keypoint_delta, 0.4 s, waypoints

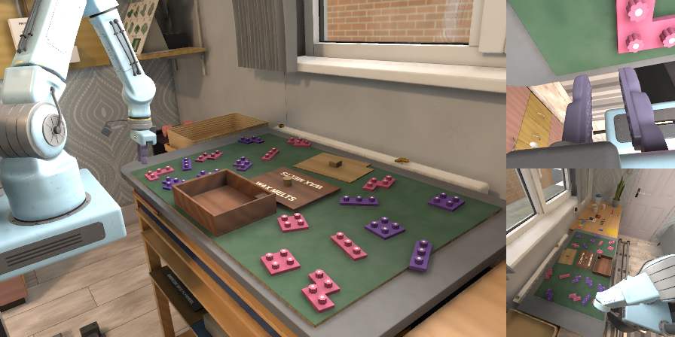R -362 374 1109, -13 99 -8, 55 1 -83, 22. Base. Camera 431, -3 37 93, 100 8 0

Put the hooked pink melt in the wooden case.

R508484501 B500500500
